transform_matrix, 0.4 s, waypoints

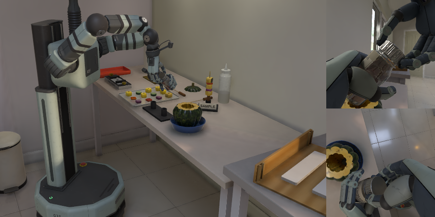R 514 -27 259, 30 62 -73, -17 -71 -68, 34, tips 13 17 104, 18 63 105, 4 64 105, -10 58 102. L 536 -27 208, 23 -91 -36, -85 -1 -52, 28, tips 12 -15 104, 18 -59 105, 3 -54 105, -10 -54 102. Base. Camera 964 -1591 747, -25 89 -37, 96 28 1
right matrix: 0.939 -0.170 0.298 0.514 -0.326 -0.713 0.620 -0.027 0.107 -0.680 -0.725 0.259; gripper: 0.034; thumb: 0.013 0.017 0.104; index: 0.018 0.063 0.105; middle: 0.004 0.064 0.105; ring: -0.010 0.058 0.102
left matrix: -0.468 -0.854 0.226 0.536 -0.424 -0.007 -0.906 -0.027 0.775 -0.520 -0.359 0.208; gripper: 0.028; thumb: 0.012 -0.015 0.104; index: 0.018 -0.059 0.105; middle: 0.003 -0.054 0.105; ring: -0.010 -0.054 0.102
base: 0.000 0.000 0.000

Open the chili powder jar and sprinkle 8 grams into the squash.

right matrix: 0.939 -0.170 0.298 0.514 -0.326 -0.712 0.621 -0.027 0.107 -0.681 -0.725 0.260; gripper: 0.019; thumb: 0.014 0.037 0.099; index: 0.017 0.050 0.102; middle: 0.004 0.056 0.103
left matrix: -0.469 -0.854 0.226 0.536 -0.424 -0.007 -0.906 -0.027 0.775 -0.520 -0.359 0.209; gripper: 0.025; middle: 0.003 -0.046 0.105; ring: -0.010 -0.046 0.102
